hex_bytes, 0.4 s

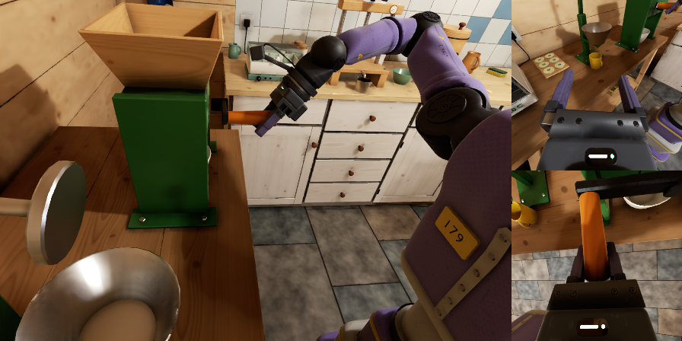R 34 277 490, -61 77 -18, -11 15 98, 30. L 210 259 -112, -80 7 59, 60 17 79, 68. Camera 521, 6 62 78, 100 -9 0

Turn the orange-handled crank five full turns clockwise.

A88A534E07FE800802FFF7F67E87E77FD800800000
